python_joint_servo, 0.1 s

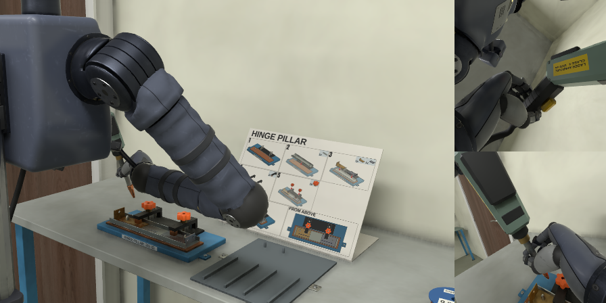R joints 36 25 -89 113 -38 -30 126, 355 167 163, -1 87 -50, 86 26 43, 0, tips 15 38 123, 20 47 124, 6 45 69, -10 40 60, -21 40 54. L joints -50 35 12 135 3 60 -39, 300 224 377, 85 -14 51, 43 74 -51, 30, tips 17 -22 124, 21 -68 125, 4 -67 124, -13 -65 121, -28 -88 110. Torso joints 836. Base. Camera -451 -894 535, 74 63 -23, 65 -76 3
right.servo_j([0.633, 0.432, -1.550, 1.980, -0.669, -0.529, 2.207])
right.gripper.move(0.000)
right.move_thumb(0.015, 0.038, 0.123)
right.move_index(0.020, 0.047, 0.124)
right.move_middle(0.006, 0.045, 0.069)
right.move_ring(-0.010, 0.040, 0.060)
right.move_little(-0.021, 0.040, 0.054)
left.servo_j([-0.867, 0.609, 0.207, 2.360, 0.051, 1.055, -0.676])
left.gripper.move(0.030)
left.move_thumb(0.017, -0.022, 0.124)
left.move_index(0.021, -0.068, 0.125)
left.move_middle(0.004, -0.067, 0.124)
left.move_ring(-0.013, -0.065, 0.121)
left.move_little(-0.028, -0.088, 0.110)
torso.move(0.836)
base.move(0.000, 0.000, 0.000)

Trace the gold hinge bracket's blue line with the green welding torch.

right.servo_j([0.637, 0.442, -1.554, 1.988, -0.664, -0.531, 2.199])
right.move_thumb(0.016, 0.046, 0.120)
right.move_index(0.019, 0.040, 0.121)
right.move_middle(0.006, 0.045, 0.066)
right.move_ring(-0.010, 0.040, 0.058)
right.move_little(-0.021, 0.041, 0.053)
left.servo_j([-0.868, 0.613, 0.212, 2.365, 0.050, 1.051, -0.677])
left.gripper.move(0.015)
left.move_thumb(0.013, -0.054, 0.113)
left.move_index(0.021, -0.053, 0.121)
left.move_middle(0.004, -0.060, 0.122)
left.move_ring(-0.012, -0.064, 0.120)
left.move_little(-0.028, -0.089, 0.110)
base.move(0.000, 0.000, 0.001)
